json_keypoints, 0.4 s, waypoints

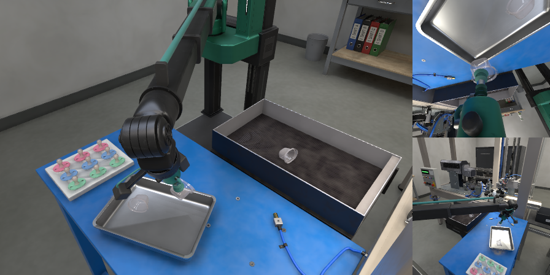R 837 675 104, -35 -6 -94, 1 -100 6, 0. Camera 1098 1010 565, -57 -55 -61, -70 72 1
{"arm": {"points": [878.9, 682.3, 216.8, 837.3, 684.8, 103.8, 837.5, 664.8, 105.1]}}

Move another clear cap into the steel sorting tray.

{"arm": {"points": [919.1, 656.8, 193.8, 877.8, 659.0, 80.7, 878.0, 639.1, 82.0]}}
